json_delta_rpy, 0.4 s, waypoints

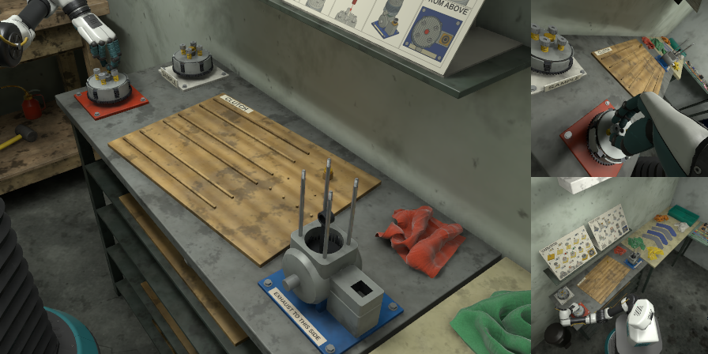R 529 -273 101, 0 0 -100, -46 -89 0, 15, tips 15 31 124, 24 61 125, 6 61 124, -10 42 56, -22 42 51. Base. Camera -761 -871 759, 78 10 -61, 13 -99 0

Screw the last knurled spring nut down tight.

{"arm": {"position": {"x": 1.1, "y": 1.4, "z": 4.4}, "rotation": {"roll": 0.0, "pitch": -0.3, "yaw": 28.9}, "grip": 0.17, "thumb": {"thumb_x": 0.0, "thumb_y": 0.4, "thumb_z": 0.0}, "index": {"index_x": 0.0, "index_y": 2.0, "index_z": 0.0}, "middle": {"middle_x": 0.0, "middle_y": 2.0, "middle_z": 1.0}, "ring": {"ring_x": 0.0, "ring_y": -1.0, "ring_z": 4.0}, "little": {"little_x": 0.0, "little_y": -1.0, "little_z": 4.0}}}
